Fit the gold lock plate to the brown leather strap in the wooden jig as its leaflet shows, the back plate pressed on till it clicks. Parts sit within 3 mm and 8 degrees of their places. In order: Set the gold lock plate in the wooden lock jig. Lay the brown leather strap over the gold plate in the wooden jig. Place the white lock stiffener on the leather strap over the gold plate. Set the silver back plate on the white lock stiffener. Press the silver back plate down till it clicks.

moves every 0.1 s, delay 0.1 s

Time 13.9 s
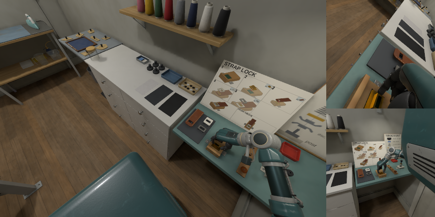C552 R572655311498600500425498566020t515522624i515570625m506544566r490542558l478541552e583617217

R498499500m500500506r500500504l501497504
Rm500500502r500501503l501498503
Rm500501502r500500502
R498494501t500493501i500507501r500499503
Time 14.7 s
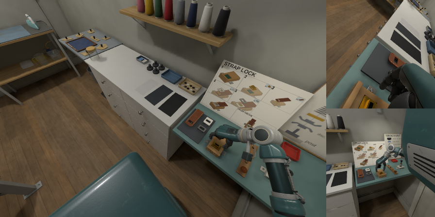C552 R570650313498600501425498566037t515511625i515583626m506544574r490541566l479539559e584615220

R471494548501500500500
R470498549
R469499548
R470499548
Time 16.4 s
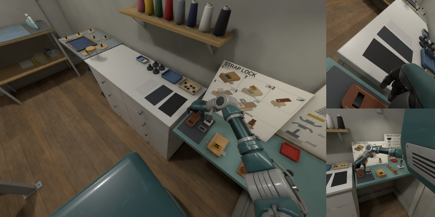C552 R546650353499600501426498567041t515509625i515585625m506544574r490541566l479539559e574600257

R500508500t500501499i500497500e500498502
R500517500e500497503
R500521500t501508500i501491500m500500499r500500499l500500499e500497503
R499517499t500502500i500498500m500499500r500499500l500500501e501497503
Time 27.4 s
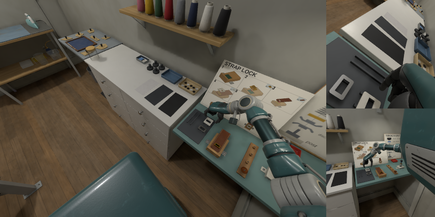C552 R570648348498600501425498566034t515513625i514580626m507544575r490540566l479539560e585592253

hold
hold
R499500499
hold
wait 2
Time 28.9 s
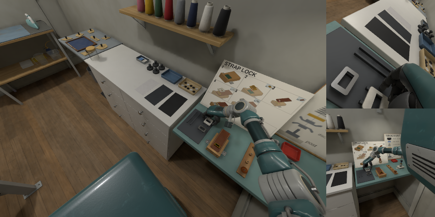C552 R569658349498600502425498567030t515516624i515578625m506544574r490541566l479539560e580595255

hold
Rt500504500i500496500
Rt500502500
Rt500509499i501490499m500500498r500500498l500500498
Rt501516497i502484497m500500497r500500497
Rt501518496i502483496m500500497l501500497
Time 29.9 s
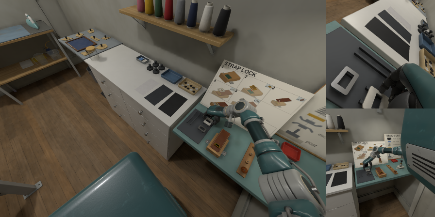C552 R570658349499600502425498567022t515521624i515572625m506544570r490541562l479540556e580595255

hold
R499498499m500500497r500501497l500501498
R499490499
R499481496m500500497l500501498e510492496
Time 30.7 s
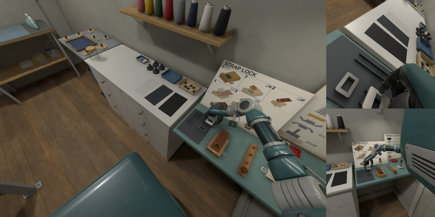C552 R570650344497600501426497567022t515521624i515572625m506545563r490542556l478541551e587593249

R503500448498500506500
R503501448498500506500
R502501452498500506500
R502502458498500505500
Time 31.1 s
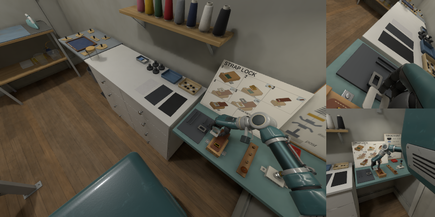C552 R571648325490600499426493567022t515521624i515572625m506545563r490542556l478542551e596597230

R501506471498500504500
R500509484
R499508494
R499504499
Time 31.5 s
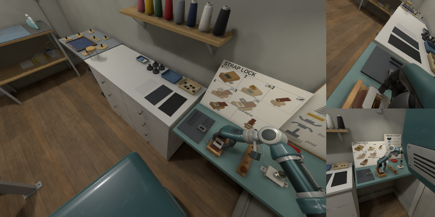C552 R572651312485599497427491567022t515521624i515572625m506545563r490542556l478542551e598600219

hold
hold
hold
R498500500e501497501
R498501500
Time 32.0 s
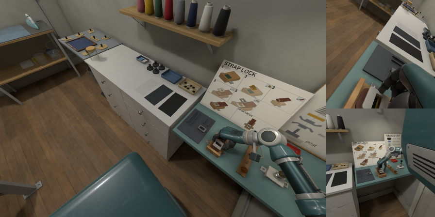C552 R573652311485599497427491567022t515521624i515572625m506545563r490542556l478542551e598600218

R499502500499501499500
R499504500
R498503500500500500500
R497502500
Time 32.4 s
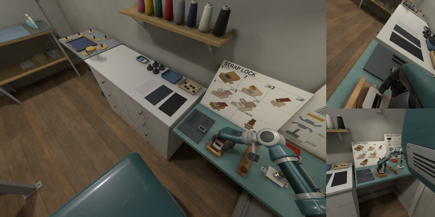C552 R573653311485599496427492568022t515521624i515572625m506545563r490542556l478542551e598600218

R497500500500500499500
R497501500499500497500
R497501500500500495500
R497501500501500493500
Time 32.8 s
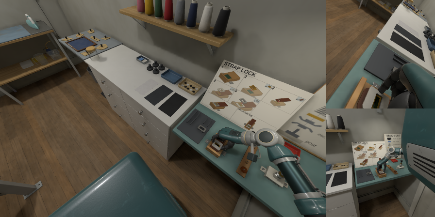C552 R572654311486599496427493568022t515521624i515572625m506545563r490542556l478542551e598600219

R497500499503500492500
R497501499505500492500
R498501499504500494500
R498500499
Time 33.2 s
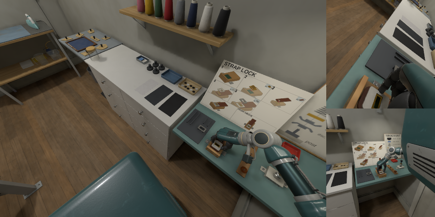C552 R572654311497600500426498567022t515521624i515572625m506545563r490542556l478542551e599600217

Rt502519496m500500499r500501500
hold
R499500500
hold
Rt501510498i501491498
R499499500t499500500i500499500
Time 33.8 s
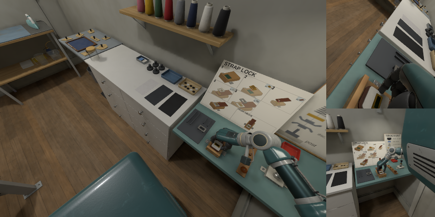C552 R572654311499600501426498568023t515521624i515572625m506545562r490543556l478542551e599600216

Rt500499500i500501500
R499499500501500500500t500499500i500501500
Rt500498500i500502500
R498500500t500497500i500502500
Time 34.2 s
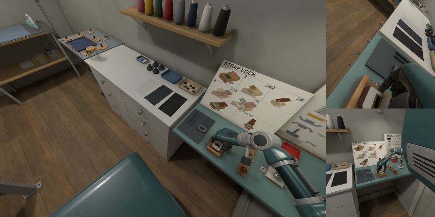C552 R572654311499600502426498568026t515519624i515574625m506545562r490543556l478542551e599600216

Rt500495500i500505500m500499504r500499502l500499501
Rt500497500i500504500m500499506r500498506l501498505
Rm500500506r500500505l500499504
Rm500500506r500500503l500499503
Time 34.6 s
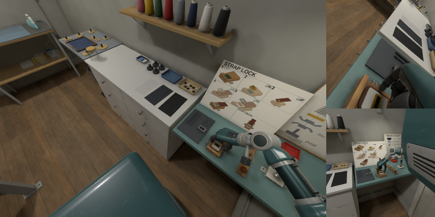C552 R572654311499600502426498568031t515515624i515579625m506544566r490541559l478540553e599600216

Rm500500506r500500502l500500502
R499499500r500500502
Rr500500502l501500502
Rr500500502
Rl500500502
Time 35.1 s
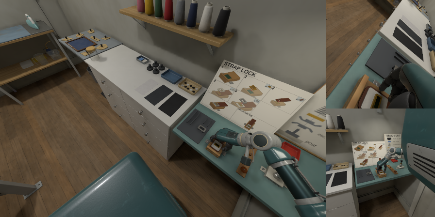C552 R572654311499600502426498567032t515514624i515579625m506544574r490541564l479539558e599600216

Rr500500501
Rr500499501l500500501
hold
Rr500499501
R498495501t500497500i500503500
R497486502
R493481510t500498500i500502500
R487481522
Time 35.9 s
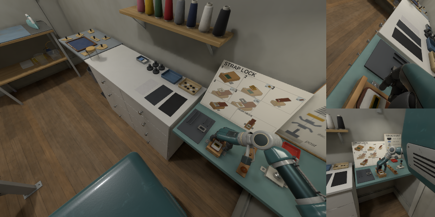C552 R571652312499600502426498568035t515512624i515581625m506544574r490540566l478539559e599599216

R480486533499499500500
R477493540e489496542
R476499541e486497542
R478500538e483498539
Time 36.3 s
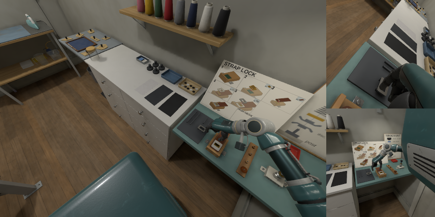C552 R566646321499600501426498567036t515512624i515582625m506544574r490540566l478539559e597597229

R482502530e484499530
R488506519
R494508509
R497505503
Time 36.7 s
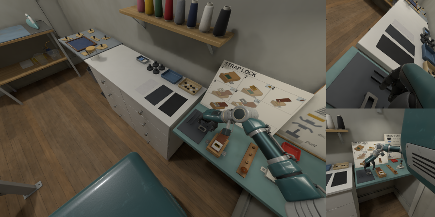C552 R559647335499600501426498567036t515512624i515582625m506544574r490540566l478539559e591597241

hold
hold
hold
hold
R499508501t500503500i500498500
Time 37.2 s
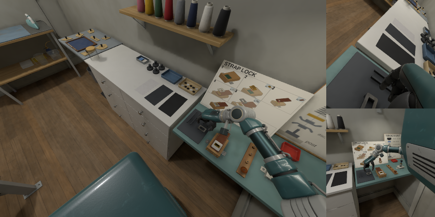C552 R558649337499600501426498567036t515512624i515582625m506544574r490540566l478539559e590597242

R499517501t501508500i501492500m500500499r500500499l501500499
R498521501t500503500i500498500m500500501r500501500l501500500
R498518500t500499500m500500501r500500501
R498511499r500500501
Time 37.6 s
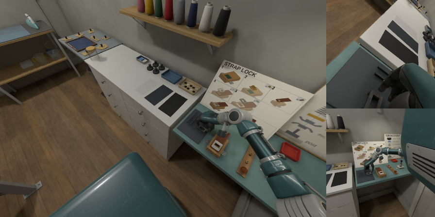C552 R558654337499600501426498567028t515517624i515577625m506544574r490540565l479539559e588599242

R499504500
R499500500
Rt500503500i500497500
Rt500506500i500495500
Ri500495500
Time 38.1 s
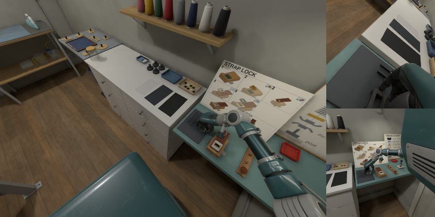C552 R558657337499600501426498567032t515515624i515579625m506544574r490540566l479539559e587601242

Rt500505500i500495500
Rt500502500i500497500
Rt501509498i501490498m500500498r500500498l500500499
Rt501516497i502484497m500500497r500500497l500500497
Rt501519496i502482496m500500497r500500497
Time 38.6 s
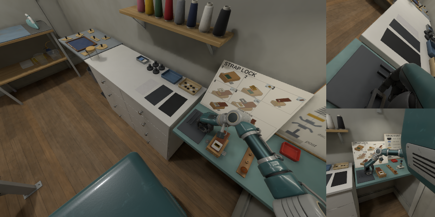C552 R558657337499600501426498567026t515519625i515575626m506544574r490540566l479539559e587601242

Rt501519496i502481496m500500497r500500497l501500497
Rm500500497r500500497
Rt502519496m500500497r500500497l500500498
Rm500500497r500500497l500500498
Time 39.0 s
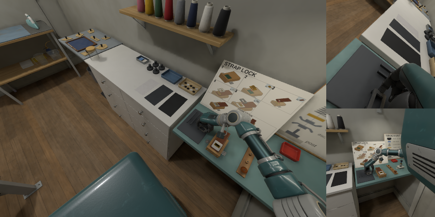C552 R558657337499600501426498567024t515520624i515573625m507544570r490540562l479540555e587601242

hold
R499498500m500500497r500501497l500501498
R499489499
R501480497m500500497l500501498
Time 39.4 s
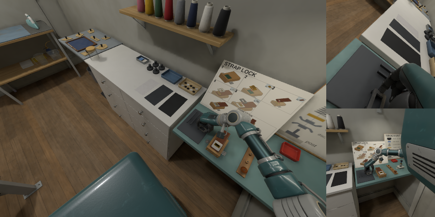C552 R558657337499600501426498567024t515520624i515573625m507544566r490540559l479540553e587601242

R506477488499500502500m500501498r499501499
R513481476498500504500
R520489464498500506500
R525496457498500507500m500500499r500502499l500501500e518501461
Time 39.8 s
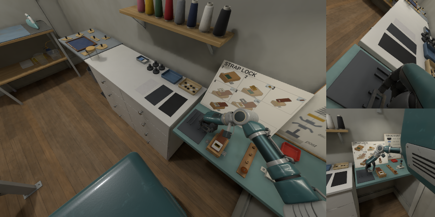C552 R561649332496600500426497567024t515520624i515573625m507545563r490541557l478541551e592598237

R525501456497500507500e515500461
R522502461497500507500e511501466
R514506474498500505500e505503478
R507510486
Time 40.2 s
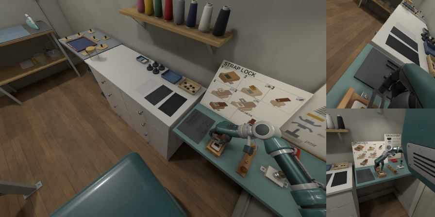C552 R570649316487599498427492567024t515520624i515573625m507545563r490543556l478542551e598599222

R502508495499500501500
R500504498
hold
hold
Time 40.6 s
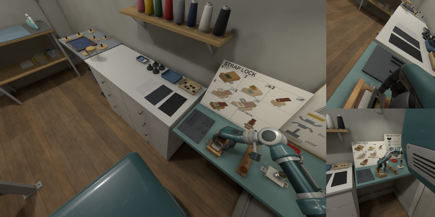C552 R573651312484599497427491568024t515520624i515573625m507545563r490543556l478542551e598600218

hold
R499500500
R499501500
R498503500
R498503500
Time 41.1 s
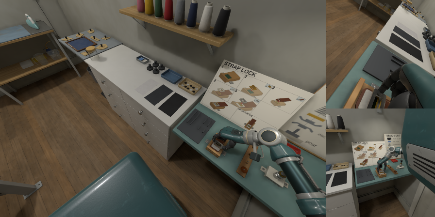C552 R573652311484599496427491568024t515520624i515573625m507545563r490543556l478542551e598600218

R498502500
R498501500
R497501500499500498500
R497502500499500497500
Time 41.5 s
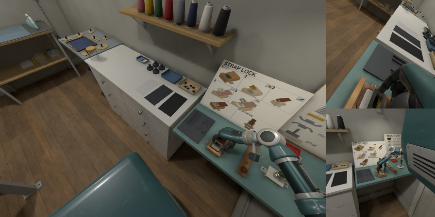C552 R572653311484599496427491568024t515520624i515573625m507545563r490543556l478542551e598600218

R497502500500500495500
R497502499501500493500
R497501499503500492500
R497500499505500492500
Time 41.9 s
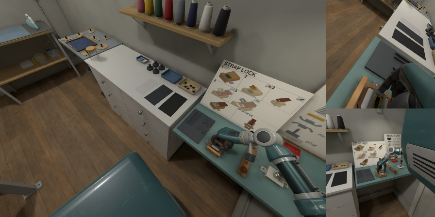C552 R572654311492600497426496568024t515520624i515573625m507545563r490543556l478542551e598600218

R497500499504500495500
hold
hold
R499500500500500499500t500515497i502486497
Rt500505499i501495499
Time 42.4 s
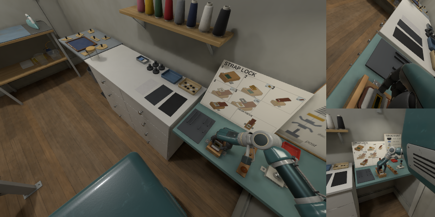C552 R572654311498600501426498567024t515520624i515573625m507545563r490543556l478542551e599600216

Rt500499500i500501500
Ri500501500
Rt501498500i500501500
Rt500498500i500502500
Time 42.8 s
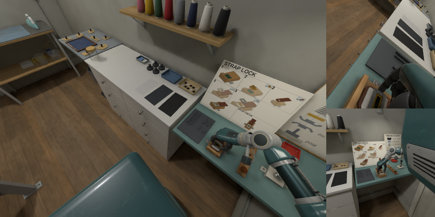C552 R572654311499600501426498567027t515518624i515575625m507545563r490543556l478542551e599600216

Rt500496500i500504500
hold
Rt500498500m500499505r500498503l501498502
Rm500499506r500497504l500499503
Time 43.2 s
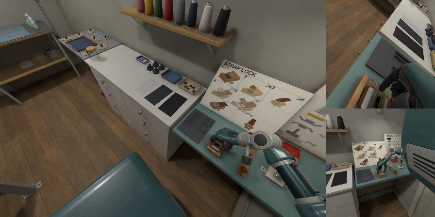C552 R572654311499600501426498567032t515514624i515579625m507545563r490543556l478542551e599600216

Rm500500507r500500505l501498506
R498499500m500500506r500499503
R498498500m500500505r500500502l500500503
R499495500r500500502l500500502
